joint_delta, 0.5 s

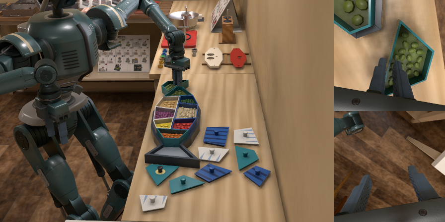R joints 82 83 -70 132 -83 99 -30, 314 -320 181, 0 0 -100, 98 -18 0, 61. L joints 62 110 -87 130 -98 66 -72, 232 443 48, 0 -1 -100, -100 6 0, 12. Torso joints 365. Base. Camera 1282 -1077 847, -53 72 -45, 82 57 -4

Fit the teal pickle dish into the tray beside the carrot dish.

L487485482493473477515500 B500500500
